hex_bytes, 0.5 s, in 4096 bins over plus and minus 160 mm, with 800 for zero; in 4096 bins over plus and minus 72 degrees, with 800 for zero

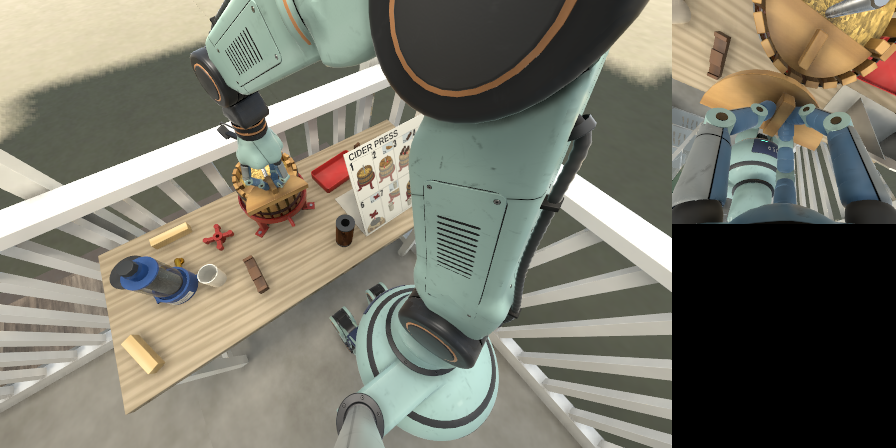R -155 440 348, 1 100 -2, 85 0 53, 7, tips 0 -18 146, 6 6 143, -6 6 143. Base. Camera 714, 0 89 47, 100 0 0

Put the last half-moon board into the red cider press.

CF48FB54C824838814EDB80080080080D7FE80D7F37F2801800800800
